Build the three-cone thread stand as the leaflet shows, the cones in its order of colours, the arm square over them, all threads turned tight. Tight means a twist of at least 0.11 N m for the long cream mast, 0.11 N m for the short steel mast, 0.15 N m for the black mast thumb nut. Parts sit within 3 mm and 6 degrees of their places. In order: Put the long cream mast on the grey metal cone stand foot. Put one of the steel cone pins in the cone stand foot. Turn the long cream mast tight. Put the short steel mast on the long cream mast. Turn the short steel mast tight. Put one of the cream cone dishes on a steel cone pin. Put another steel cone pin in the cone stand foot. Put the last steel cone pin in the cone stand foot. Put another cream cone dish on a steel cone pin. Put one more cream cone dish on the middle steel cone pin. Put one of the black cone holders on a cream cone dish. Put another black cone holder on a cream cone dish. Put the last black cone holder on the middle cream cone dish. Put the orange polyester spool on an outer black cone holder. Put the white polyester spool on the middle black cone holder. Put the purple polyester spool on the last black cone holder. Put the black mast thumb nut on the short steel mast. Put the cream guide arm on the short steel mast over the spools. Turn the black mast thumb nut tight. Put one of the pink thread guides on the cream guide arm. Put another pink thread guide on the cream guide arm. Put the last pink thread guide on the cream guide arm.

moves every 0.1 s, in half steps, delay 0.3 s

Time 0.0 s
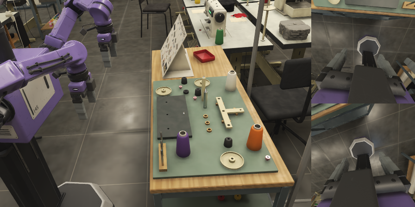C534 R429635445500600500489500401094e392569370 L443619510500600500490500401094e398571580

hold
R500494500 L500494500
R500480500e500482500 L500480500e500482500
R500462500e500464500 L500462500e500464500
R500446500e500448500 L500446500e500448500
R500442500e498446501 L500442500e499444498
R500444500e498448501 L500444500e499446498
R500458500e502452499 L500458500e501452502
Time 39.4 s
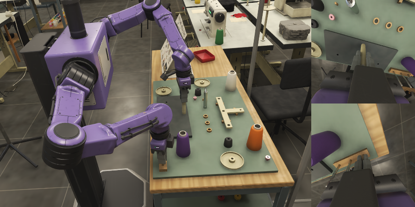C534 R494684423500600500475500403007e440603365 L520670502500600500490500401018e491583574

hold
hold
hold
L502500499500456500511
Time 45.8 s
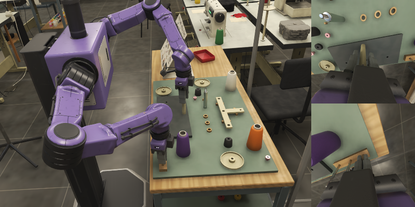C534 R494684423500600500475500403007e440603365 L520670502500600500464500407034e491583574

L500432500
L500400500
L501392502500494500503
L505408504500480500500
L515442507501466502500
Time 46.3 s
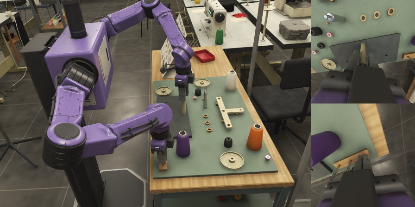C534 R494684423500600500475500403007e440603365 L520663502500600500464500407034e489578575

L529472514501456502500
L539500522501454502503
L550520526500454500500
L554532528500454500500
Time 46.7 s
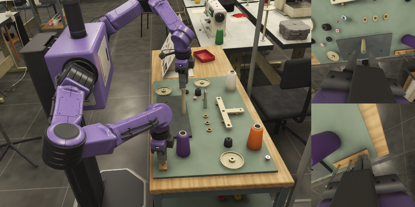C534 R494684423500600500475500403007e440603365 L522648503500600500477500403037e486572576

L557536529500454500500
L557536529500454500500
L557534529499454498500
L557534529501454497503
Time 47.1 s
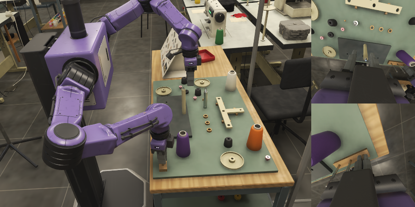C534 R494684423500600500475500403007e440603365 L530651508499600500506500400040e488576576

L555534530502454499500
L549532525500460500500
L539524522500468500500
L525516515499480498500
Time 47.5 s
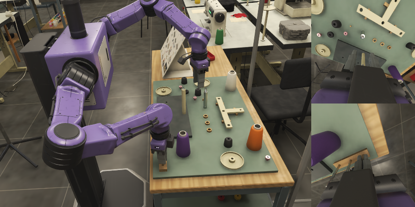C534 R494684423500600500475500403007e440603365 L541657513500600500534500406043e490581575

L513506508
L504502502
hold
hold
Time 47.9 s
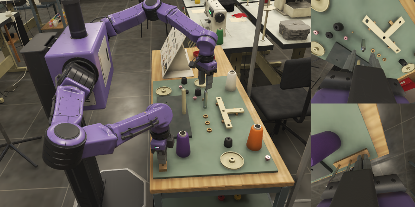C534 R494684423500600500475500403007e440603365 L547661516500600500551500414043e491584574

L500516500
L500536500
L500560500
L500570500
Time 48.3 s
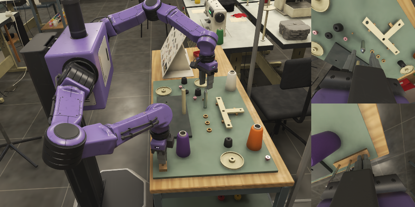C534 R494684423500600500475500403007e440603365 L547662516500600500551500414043e491584574

L500572500
L500564500
L500546500
L500530500
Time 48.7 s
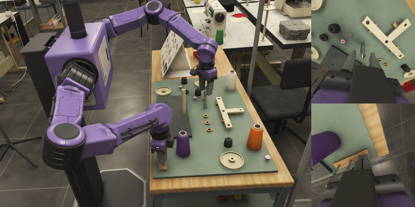C534 R494684423500600500475500403007e440603365 L547673516500600500551500414043e493590573

L500514500
hold
hold
L500500500500500500489
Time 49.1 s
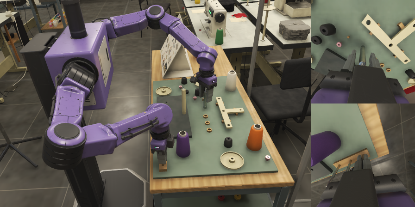C534 R494684423500600500475500403007e440603365 L547680516500600500551500414043e493594573

hold
hold
hold
L498500501500500500469
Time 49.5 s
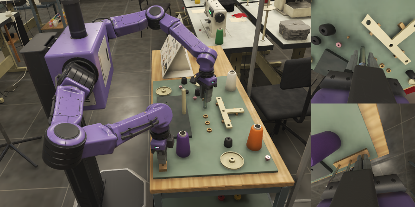C534 R494684423500600500475500403007e440603365 L547680516500600500551500414032e493594573

hold
hold
hold
L500500500
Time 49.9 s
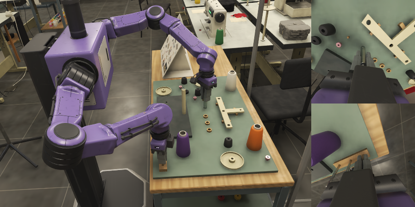C534 R494684423500600500475500403007e440603365 L547680516500600500551500414017e493594573

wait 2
L500478500e499482496
L500454500500498500500
L500416500500496500500
L496394498500492500500
L489384495500480500500
L478390489501468502500
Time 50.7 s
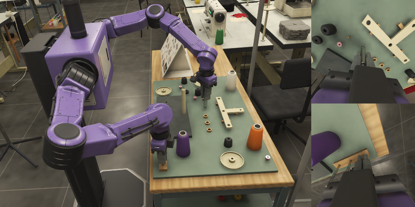C534 R494684423500600500475500403007e440603365 L548676516500600500551500414017e493589573

L465396481501458502500
L454402476501456502500
L449404475500454500500
L446406474500454500500
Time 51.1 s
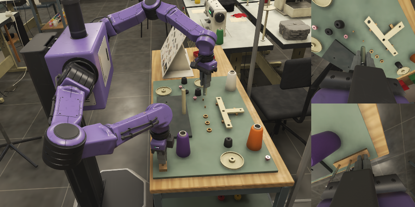C534 R494684423500600500475500403007e440603365 L545656515500600500563500422017e489578575

L446408472500454500500
L443414471500456500500
L438434467500456500500
L433458466499458503500
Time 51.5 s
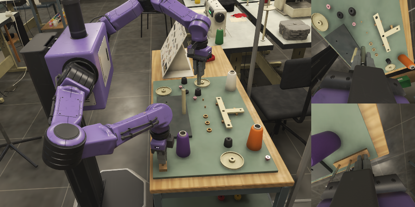C534 R494684423500600500475500403007e440603365 L536639511500600500582500443017e484569576

L440482469499464503500
L452498477498474501500
L471504486500484500500
hold
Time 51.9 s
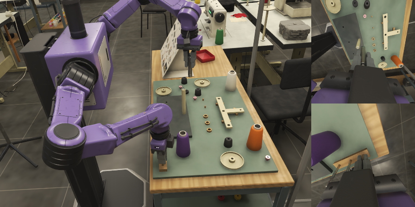C534 R494684423500600500475500403007e440603365 L525628505500600500594500467017e481563576

hold
hold
hold
hold
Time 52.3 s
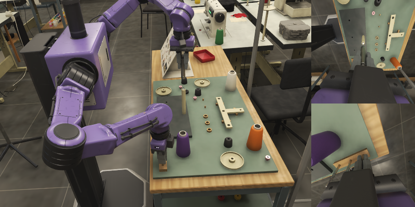C534 R494684423500600500475500403007e440603365 L520628502500600500597500476017e481563576

hold
L500520500
L502540499
L501558502
L503558501
L501546502
L500530500
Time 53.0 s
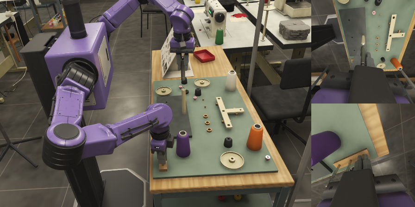C534 R494684423500600500475500403007e440603365 L520634502500600500597500476017e482565576

L500518500
L498514501
hold
L500504500
